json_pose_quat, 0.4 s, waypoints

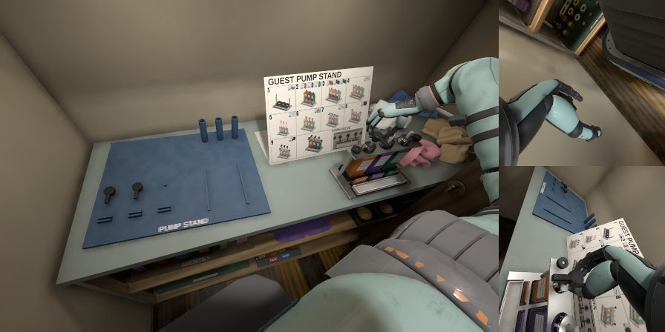R 275 -600 1025, -2 -3 -100, 81 58 -3, 22, tips 12 21 104, 21 56 105, 5 56 105. L 24 326 527, -48 23 -85, -86 5 50, 39, tips 13 -4 104, 12 -75 105, 6 -36 62. Base. Head -31 46. Camera 108 -43 1391, 52 -36 -77, -52 -85 5
{"right": {"position": [0.275, -0.600, 1.025], "rotation": [0.002, -0.455, -0.890, 0.015], "gripper": 0.022, "thumb": [0.012, 0.021, 0.104], "index": [0.021, 0.056, 0.105], "middle": [0.005, 0.056, 0.105]}, "left": {"position": [0.024, 0.326, 0.527], "rotation": [0.106, 0.641, -0.715, -0.257], "gripper": 0.039, "thumb": [0.013, -0.004, 0.104], "index": [0.012, -0.075, 0.105], "middle": [0.006, -0.036, 0.062]}, "base": [0.000, 0.000, 0.000], "head": [-0.548, 0.803]}

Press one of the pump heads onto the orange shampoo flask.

{"right": {"position": [0.274, -0.600, 1.013], "rotation": [0.004, -0.455, -0.890, 0.016], "gripper": 0.007, "thumb": [0.016, 0.049, 0.093], "index": [0.018, 0.040, 0.100], "middle": [0.005, 0.043, 0.099]}, "left": {"position": [0.023, 0.326, 0.526]}}
